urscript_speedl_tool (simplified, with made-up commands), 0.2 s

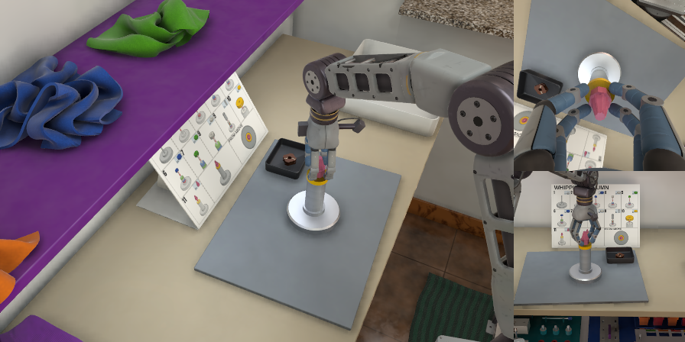R 139 802 815, 1 100 -1, 5 -1 -100, 28, tips 18 -22 146, 18 22 146, -18 22 147, -18 -21 146. Base. Camera 1821, 0 71 71, 100 1 0

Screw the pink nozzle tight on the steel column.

speedl(in_tool([0.000, 0.000, 0.000, 0.01, 0.03, -1.12]), a=5)
rq_move(198)
set_thumb([0.000, 0.000, 0.000])
set_index([0.000, 0.000, 0.000])
set_middle([0.000, 0.000, 0.000])
set_ring([0.000, 0.000, 0.000])
set_base([0.000, 0.000, 0.00])
